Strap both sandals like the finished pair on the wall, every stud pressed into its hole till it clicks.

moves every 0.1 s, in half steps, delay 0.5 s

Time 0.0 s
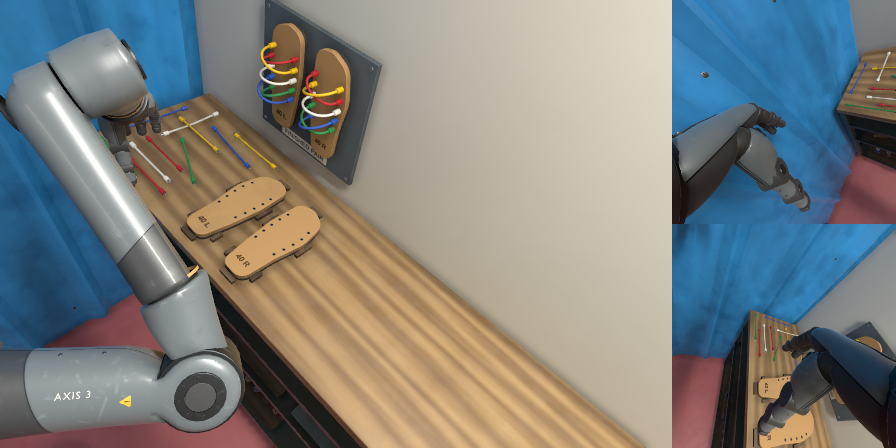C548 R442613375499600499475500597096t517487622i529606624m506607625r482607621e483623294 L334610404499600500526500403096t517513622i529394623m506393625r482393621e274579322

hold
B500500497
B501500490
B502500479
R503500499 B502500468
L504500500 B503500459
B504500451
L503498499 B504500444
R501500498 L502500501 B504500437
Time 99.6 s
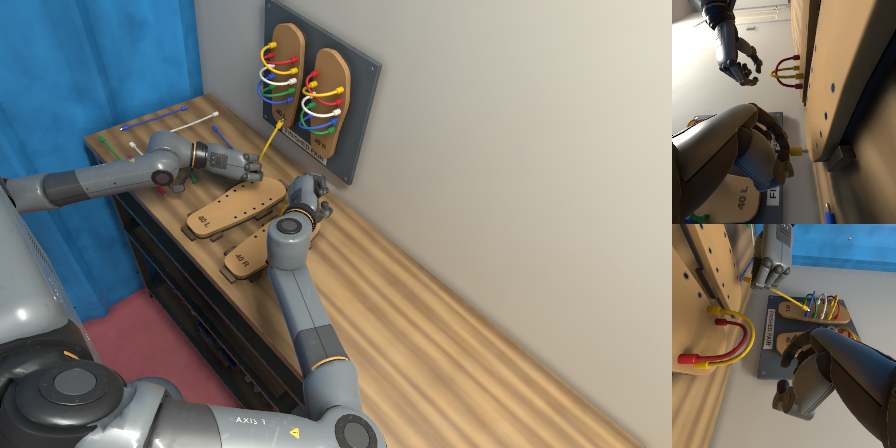C548 R521661409566551556453470583008t517529608i525564609m506544575r487540567e525633276 L481679445561549563421531553000t518462608i524449609m506455563r486456556e353672393

L496508498496500503500t502483490i499516488
L492508498495500504500t503480488i499519486
L489510499495500504500t503478486i498521483
L488512501494500506500t504475483i499523480
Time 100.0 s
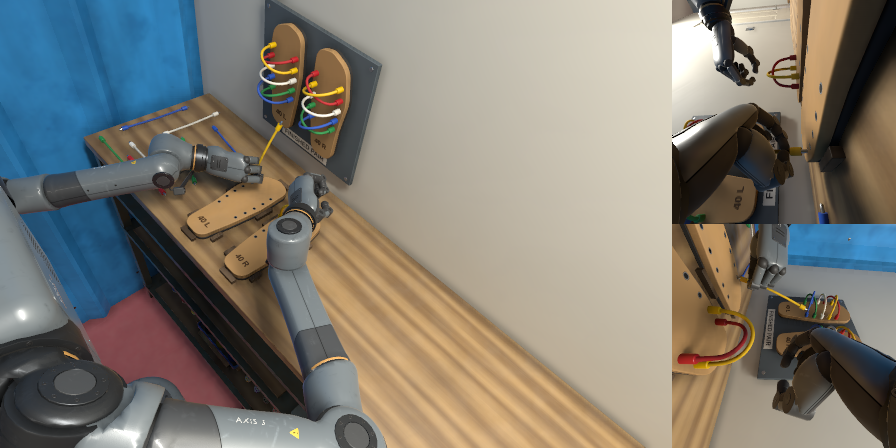C548 R521660409566551556453470583008t517529608i525564609m506544575r487540567e525633276 L481680445561549563421531553000t518462608i524449609m506455563r486456556e353672393

Lt504473481i498525478
Lt505472479i498526476
hold
hold
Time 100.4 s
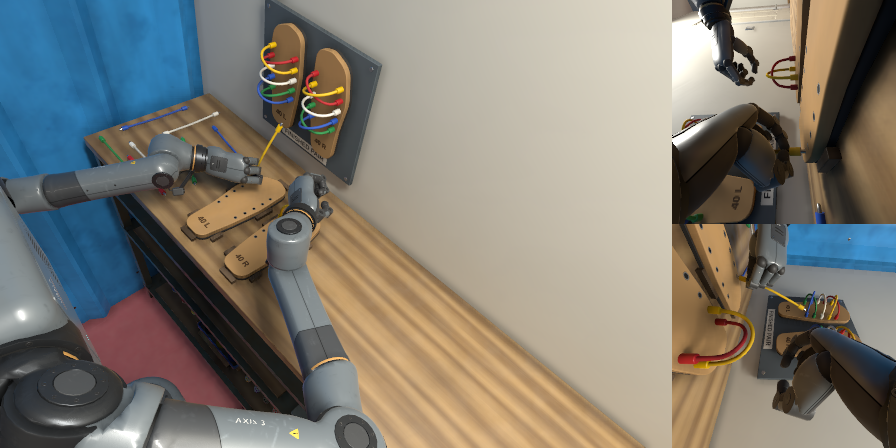C548 R521660408566551556453470583008t517529608i525564609m506544575r487540567e525633276 L481681445560551562420531552000t518462608i524449609m506455563r486456556e352672393

hold
hold
L496514500
L494520499
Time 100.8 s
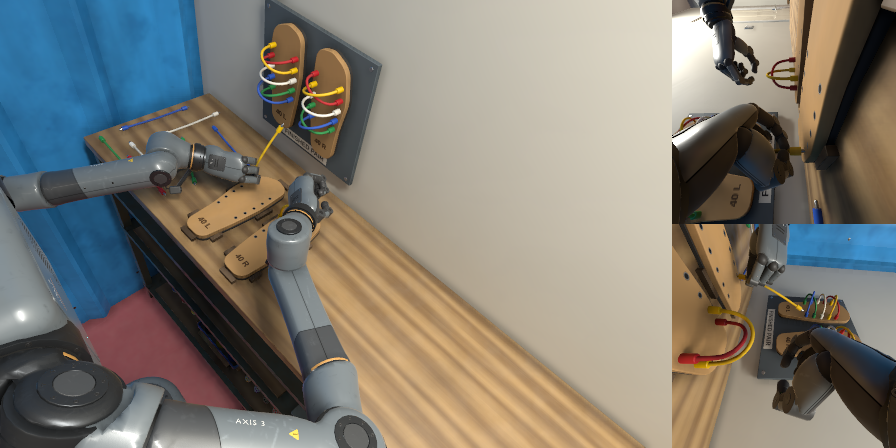C548 R521661408566551556453470583008t517529608i525564609m506544575r487540567e525633276 L480681445559553561420530552000t519462608i524448609m506455563r486456556e352671394

L494524499
L494528499
hold
L496522503
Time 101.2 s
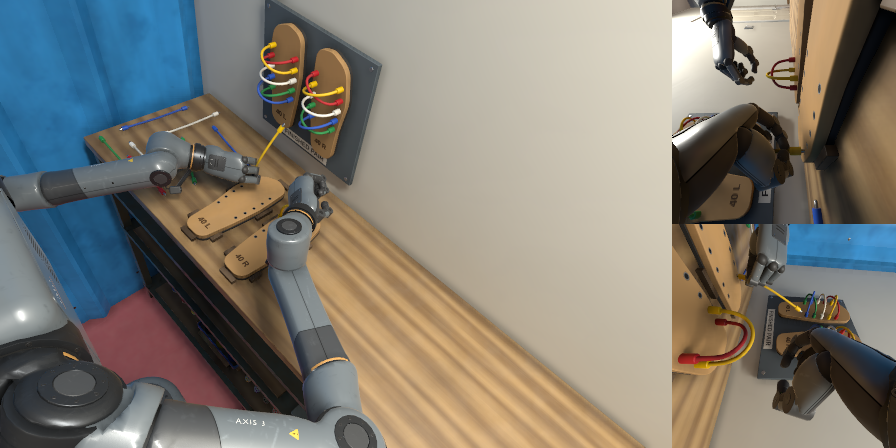C548 R521660408566551556453470583008t517529608i525564609m506544575r487540567e525633276 L480681445559553561420530552000t519462608i524448609m506455563r486456556e352671394

hold
hold
hold
hold
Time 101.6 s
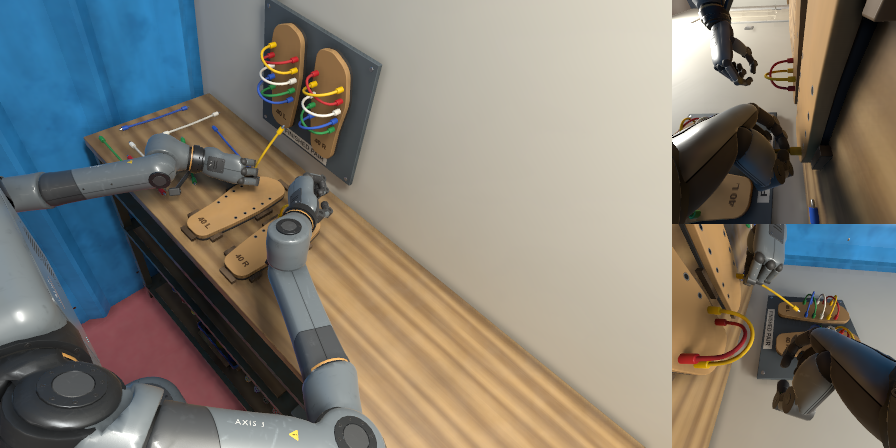C548 R521660408566550556453470583008t517529608i525564609m506544575r487540567e525633276 L479682444559552561420530552000t519461608i524448609m506455563r486456556e351671393

L498510504t504475482i498524479m500500501r500501501
L498502504t501486490i499513489m500501505r500502504
L498500504t499502498i500496498m500501510r500501507
L498500504500500500500t499509500i501488500m500500508r500502509
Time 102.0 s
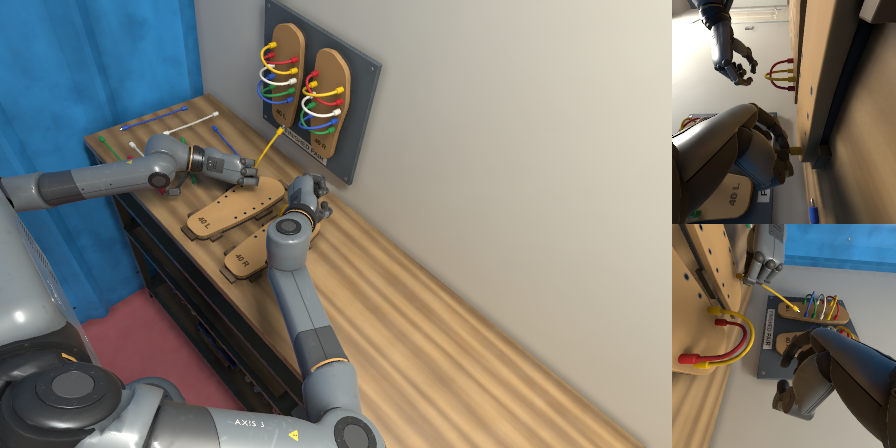C548 R521660408566550556453470583008t517529608i525564609m506544575r487540567e525633276 L479682444559552561420530552000t519461608i524448609m506455563r486456556e351671393

Lt499511501i501488501m500500506
L498498499i501489501m500500504r500501504
L496498495t500503500i501497500r500500502
L491496491i500501500m500500501r500500501e493504487
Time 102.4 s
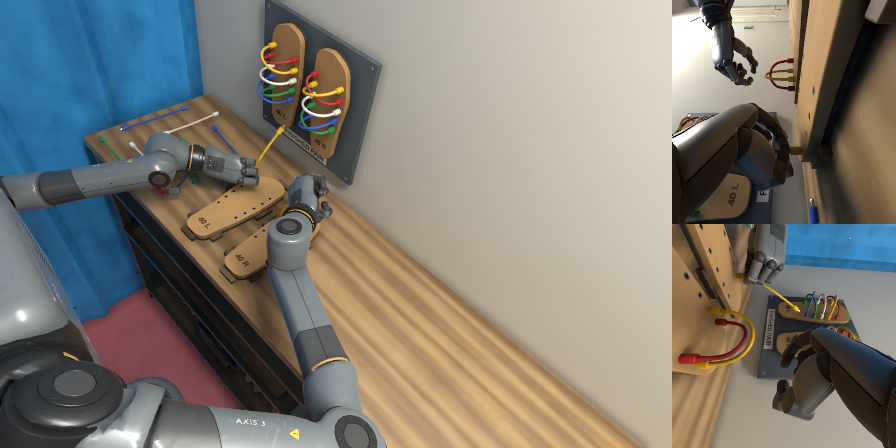C548 R521661409566551556453470583008t517529608i525564609m506544575r487540567e525633276 L479682445559554561420530551000t518462607i524447608m506456568r487458560e351671393

L479492480t500499500
L468490470496498503500
L461492475486492506500
L457496487476484512500
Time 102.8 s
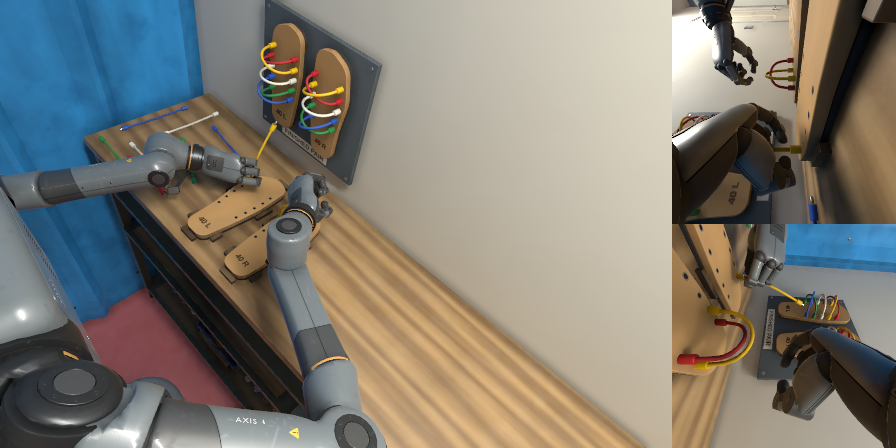C548 R521660409566551556453470583008t517529608i525564609m506544575r487540567e525633276 L478682445559553561420530551010t517472608i526434609m506456575r487460566e350671393

L460502504463474519500
L461508518452464522500e532526478
L458510523449458520500e537524486
L454510523449456519500e532518494
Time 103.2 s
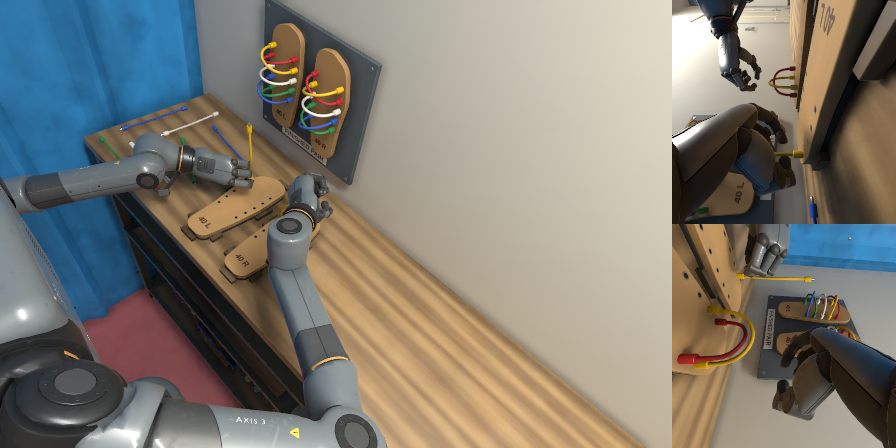C548 R521660409566551556453470583008t517529608i525564609m506544575r487540567e525633276 L472680439556557560418531548009t517471608i525436609m506456575r487460567e346672387

L450506521450454517500e529514497
L446506517452452513500e524512497
L441504514454448510500e518510491
L437502512455446508500e515510490
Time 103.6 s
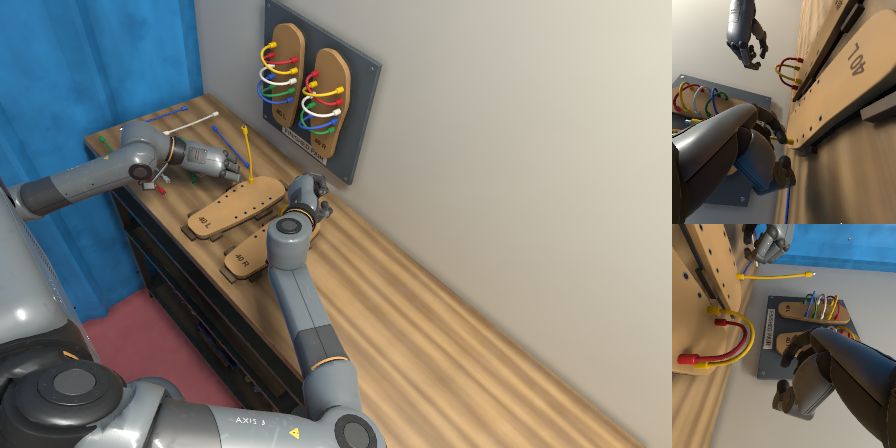C548 R521661409566551556453470583008t517529608i525564609m506544575r487540567e525633276 L462683442533582547406529515008t517471608i525437609m506456575r487460567e351676382

L430500508457446504500e509508482
L425498505459444501500e504510475
L418496502462444496500e502510467
L413494497464444495500
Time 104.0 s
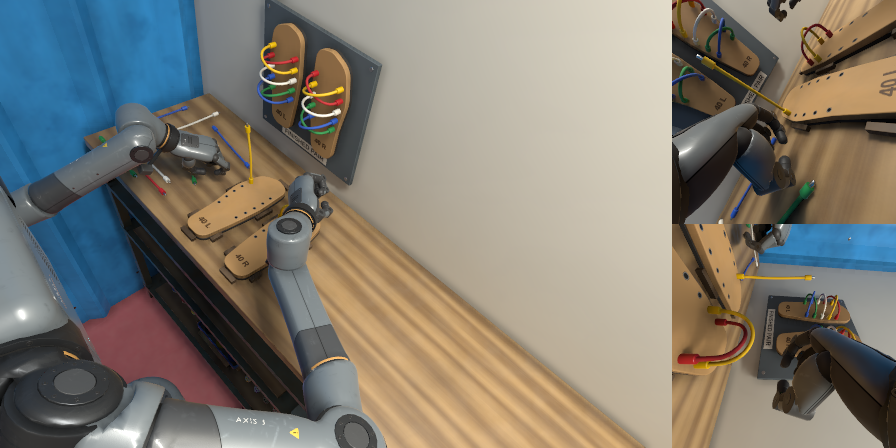C548 R521661409566551555453470583008t517529608i525564609m506544575r487540567e525633276 L449685445512597521406517471008t517471608i525437609m506456575r487460567e356679381

L413494493468446492500
L421500492472452490500
L441514492480464491500
L464524495488478496500
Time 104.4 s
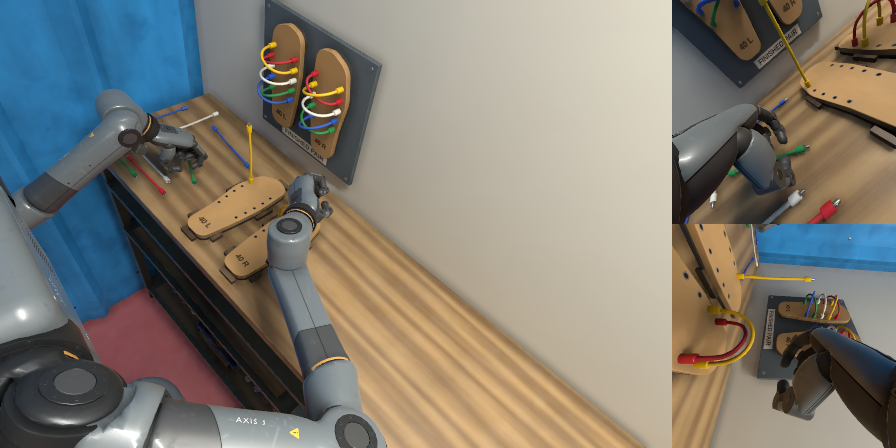C548 R521661409566551555453470583008t517529608i525564609m506544575r487540567e525633276 L432684445509599493427502432008t517471608i525437609m506456575r487460567e357681375

L483526498
L496522500498498499500
L500512500
hold
